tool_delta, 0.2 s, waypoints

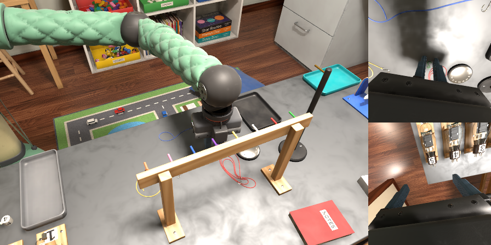R -549 408 -71, 0 100 0, 92 0 39, 110. L 69 573 443, 0 100 0, 98 0 18, 18. Camera 586, -1 73 68, 100 1 0

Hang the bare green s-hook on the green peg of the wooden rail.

R501500500500500500500 L492500500500500500500
